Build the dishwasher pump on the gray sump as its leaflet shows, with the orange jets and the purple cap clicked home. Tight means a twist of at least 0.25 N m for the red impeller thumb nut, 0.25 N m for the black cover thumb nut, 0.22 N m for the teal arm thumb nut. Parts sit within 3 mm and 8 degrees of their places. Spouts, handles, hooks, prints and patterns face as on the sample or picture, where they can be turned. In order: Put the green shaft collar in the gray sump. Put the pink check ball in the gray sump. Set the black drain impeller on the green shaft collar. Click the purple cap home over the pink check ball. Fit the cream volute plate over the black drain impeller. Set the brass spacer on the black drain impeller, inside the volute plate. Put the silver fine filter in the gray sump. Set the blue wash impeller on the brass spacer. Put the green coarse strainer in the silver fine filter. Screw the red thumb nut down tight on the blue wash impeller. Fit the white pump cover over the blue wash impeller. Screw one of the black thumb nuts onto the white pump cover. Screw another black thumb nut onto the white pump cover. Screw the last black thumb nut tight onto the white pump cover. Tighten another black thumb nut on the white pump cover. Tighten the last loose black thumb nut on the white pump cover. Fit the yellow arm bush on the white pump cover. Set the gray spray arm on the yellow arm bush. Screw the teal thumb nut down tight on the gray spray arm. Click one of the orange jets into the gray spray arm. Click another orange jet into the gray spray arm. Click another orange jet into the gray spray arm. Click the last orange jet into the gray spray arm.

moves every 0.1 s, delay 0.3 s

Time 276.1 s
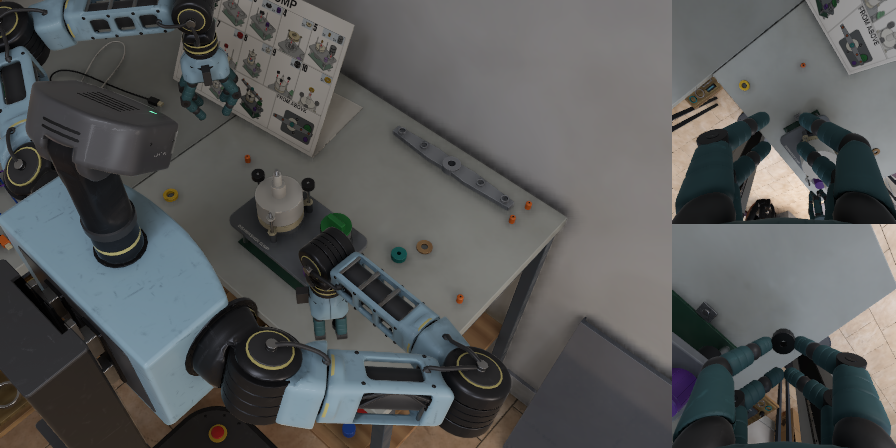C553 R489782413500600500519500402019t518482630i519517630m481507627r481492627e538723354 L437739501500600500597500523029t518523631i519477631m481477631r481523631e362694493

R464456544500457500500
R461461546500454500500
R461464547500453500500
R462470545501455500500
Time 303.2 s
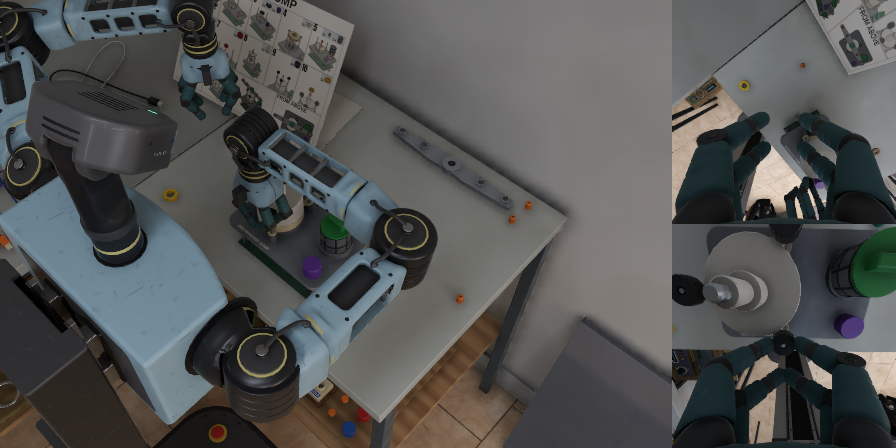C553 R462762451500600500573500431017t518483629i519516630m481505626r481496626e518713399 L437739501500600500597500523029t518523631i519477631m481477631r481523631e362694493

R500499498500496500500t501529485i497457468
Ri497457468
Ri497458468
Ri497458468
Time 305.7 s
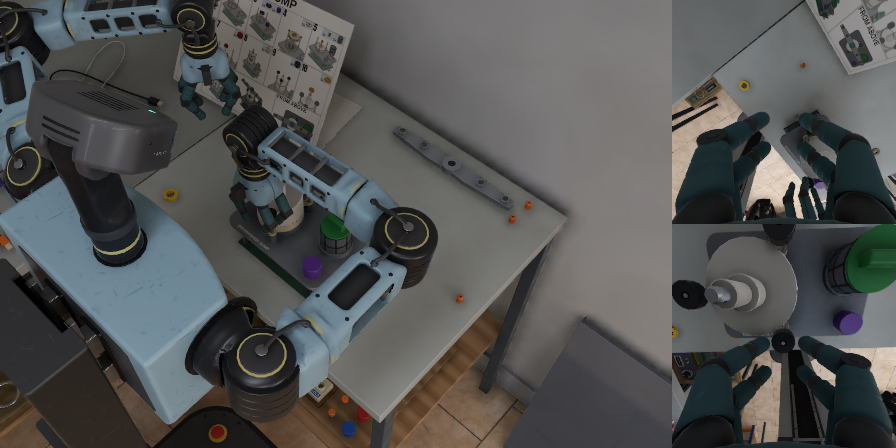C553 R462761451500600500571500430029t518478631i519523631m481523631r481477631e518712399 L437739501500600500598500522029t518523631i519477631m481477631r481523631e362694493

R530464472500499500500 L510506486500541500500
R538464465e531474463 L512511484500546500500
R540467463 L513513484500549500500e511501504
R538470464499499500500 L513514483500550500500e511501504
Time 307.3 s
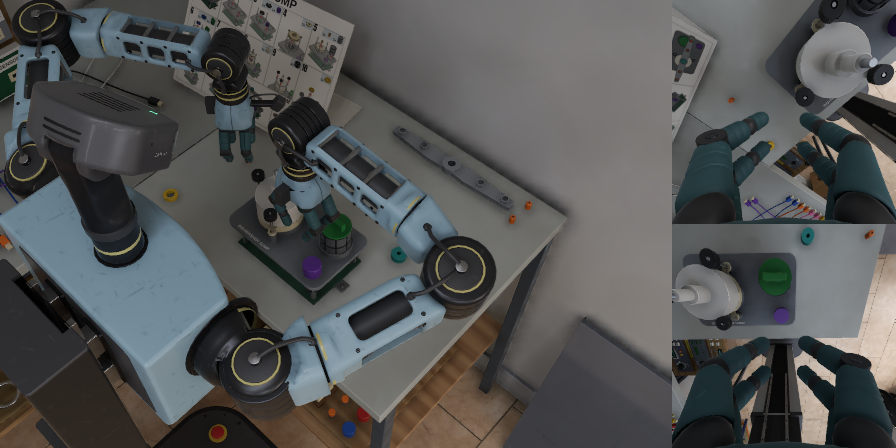C553 R482739433500600500572500431029t518478631i519523631m481523631r481477631e533697377 L451752484500600500485500401031t518524631i519476631m481477631r481523631e376696497

L504506494500519500500
L502503496
hold
hold
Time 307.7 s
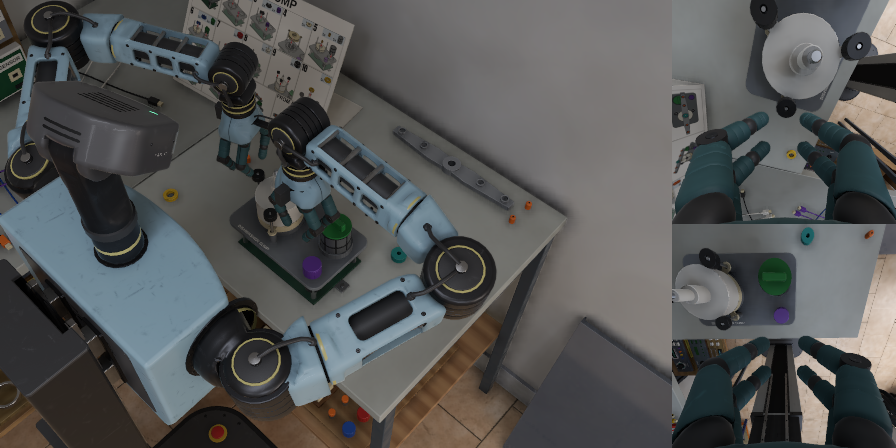C553 R482739432500600500572500431029t518478631i519523631m481523631r481477631e533697377 L454756481500600500451500413031t518524631i519476631m481477631r481523631e379697498

hold
L500506499e502498500
L500512499
L500516499
L498516499i500501500r500499500
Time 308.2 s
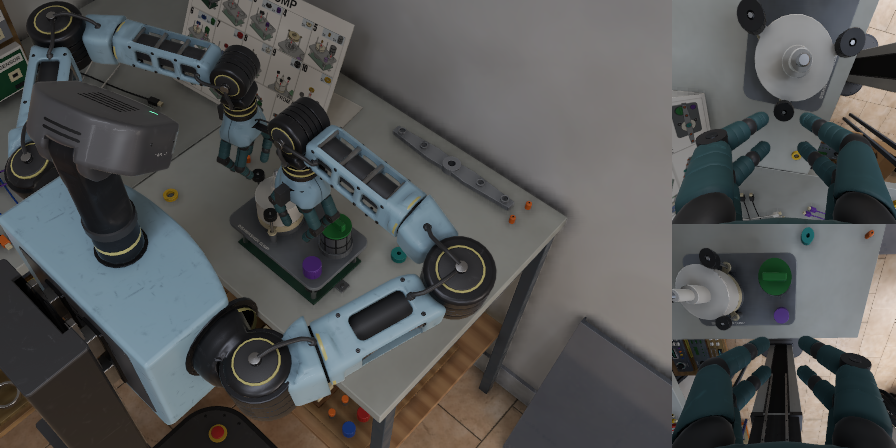C553 R482739432500600500572500431029t518478631i519523631m481523631r481477631e533697377 L454756480500600500447500415031t518524631i519476631m481477631r481523631e379697498

L492511503t500497500i500506499m500505499r500494499
L486506505i500502500m500502500r500498500
L482502497i500505499m500505499r500495499
L484500488i500499500m500500501r500501500
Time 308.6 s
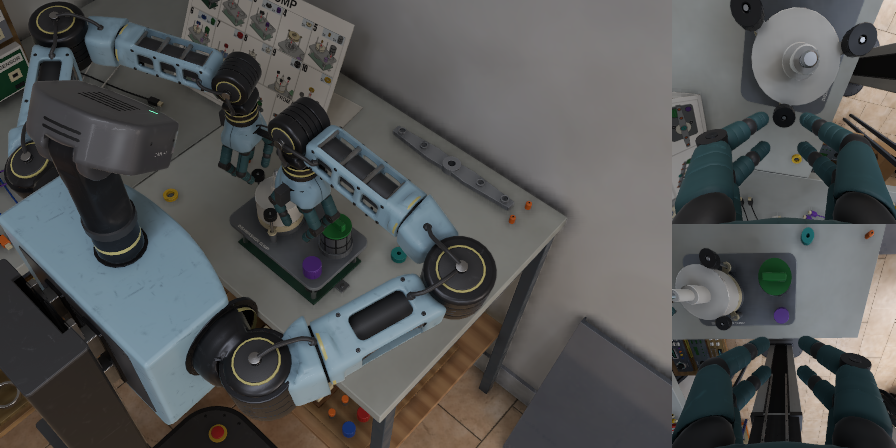C553 R482739432500600500572500431029t518478631i519523631m481523631r481477631e533697377 L454761480500600500448500415031t518524631i519477631m481477631r481523631e379698498

L497499486i500499500
L512499489
L519499486m500499500
L521500482i500505499
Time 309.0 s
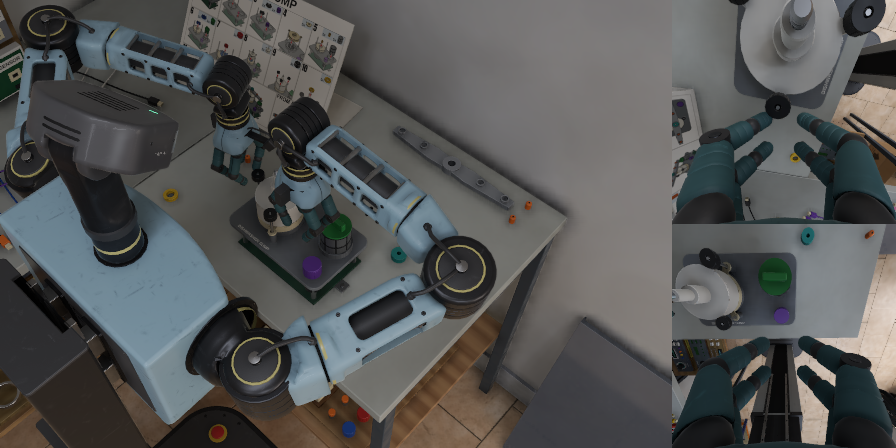C553 R482739433500600500572500431029t518478631i519523631m481523631r481477631e533697377 L449762480500600500448500415027t518521631i519478631m481480631r481520631e375699497

L524500496i500509499
L524500516i500511498
L510499523i500510498
L493499519i500502499
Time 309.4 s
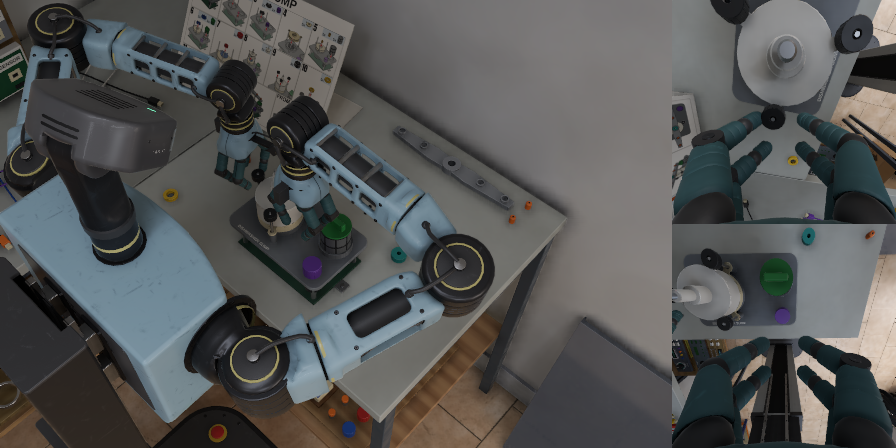C553 R482739433500600500572500431029t518478631i519523631m481523631r481477631e533697377 L453762477500600500448500414034t518521631i519471632m481479631r481521631e380698498

L483500516i500499500
L479500516
L475500502i500498501e479498497
L474501484t499491499
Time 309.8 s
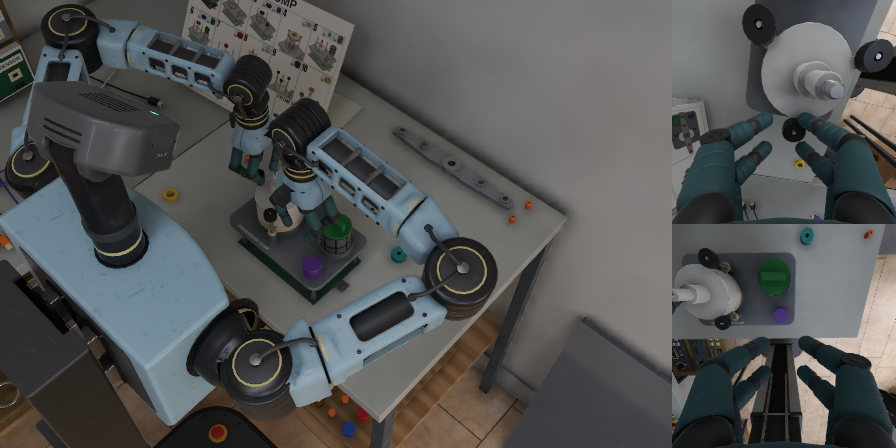C553 R482739432500600500572500431029t518478631i519523631m481523631r481477631e533697377 L457762481500600500448500415028t519525632i519481630m481479631r481521631e382699498

L488500477t499492499
L505499479t500498500
L516499481t500501500
L519499479i500503499
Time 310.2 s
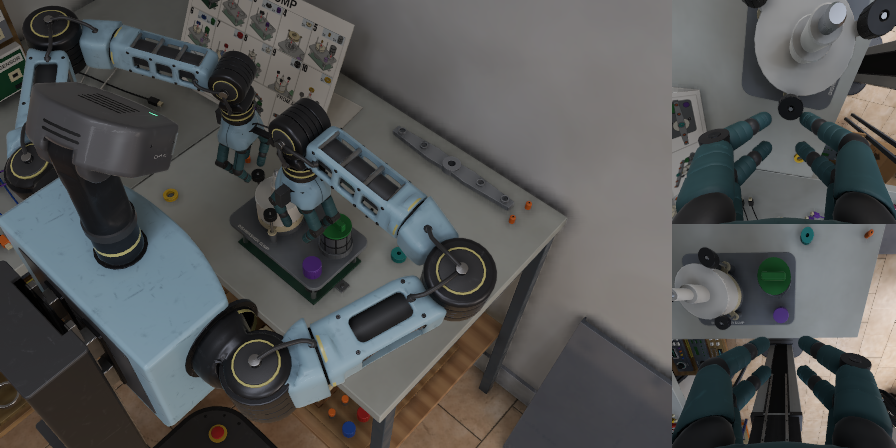C553 R482739433500600500572500431029t518478631i519523631m481523631r481477631e533698377 L450762482500600500448500415026t519521631i519479631m481479631r481521631e375699497

L521499487
L517499500499500500500t500502500i500510498m500499500r500502500
R500499497 L505498510500494500500t500502500i500510498
L493499513500486499500i500505499
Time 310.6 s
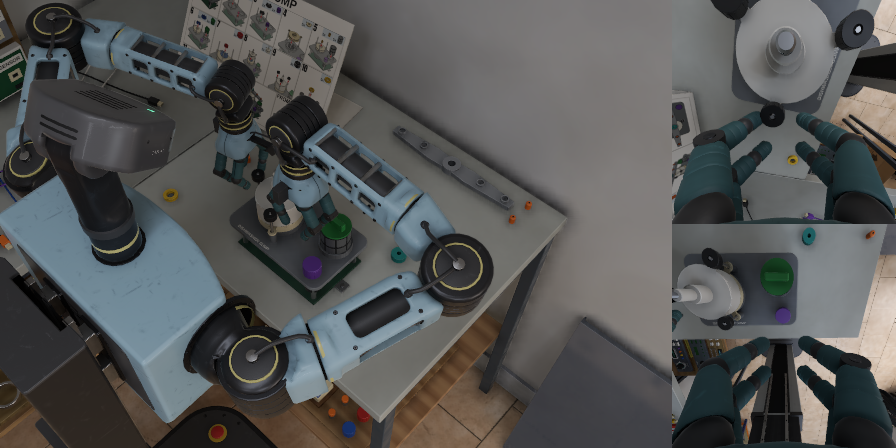C553 R481739433500600500572500431029t518478631i519523631m481523631r481477631e533697377 L453762477500600500448500414035t518521631i519469633m481479631r481521631e382698498

L488499508500480499500i500500499m500499500
L491499503500478500500i500498500
L495500497500477500500
L499500495500478500500
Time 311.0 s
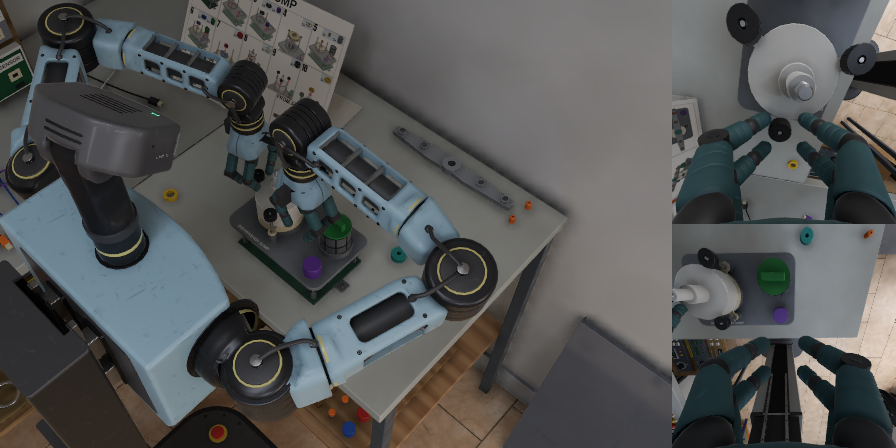C553 R482739432500600500572500431029t518478631i519523631m481523631r481477631e533697377 L455762479500600500455500411027t518522631i519480631m481478631r481523631e381699498

L500501496500484500500
L500500498500491500500
L499500499
hold
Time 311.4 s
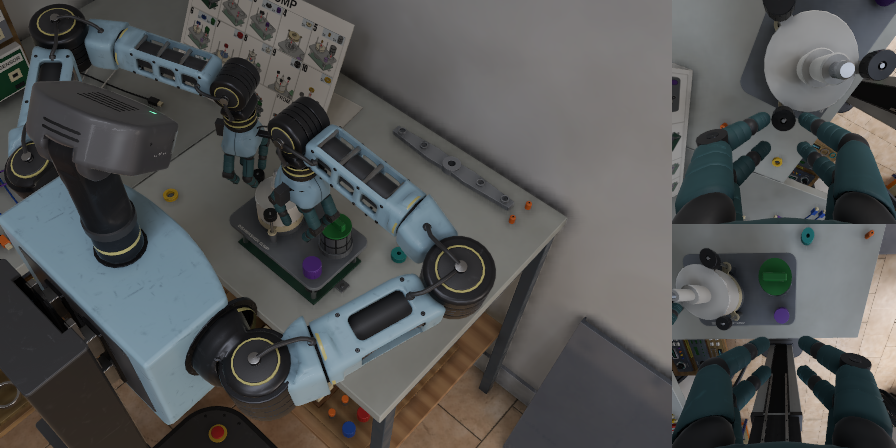C553 R482739432500600500572500431029t518478631i519523631m481523631r481477631e533697377 L453762479500600500476500403028t518523631i519478631m481477631r481523631e380699498

hold
hold
hold
hold
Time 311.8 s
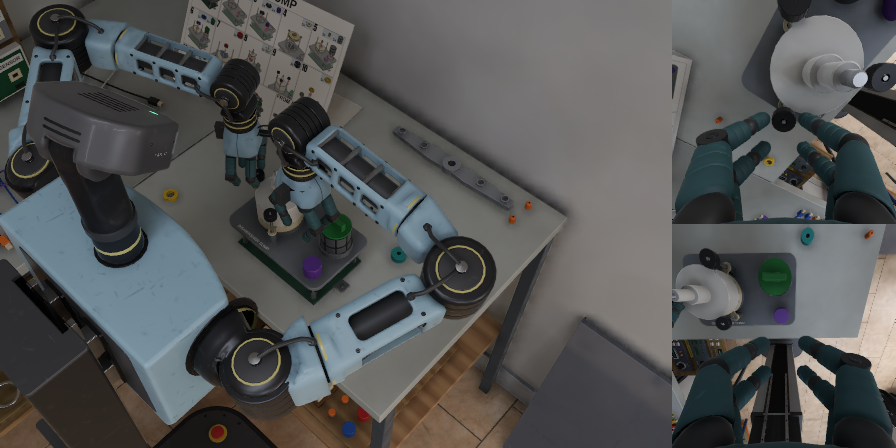C553 R482739433500600500572500431029t518478631i519523631m481523631r481477631e533697377 L453762479500600500483500401028t518523631i519478631m481477631r481523631e380699498

hold
hold
hold
hold
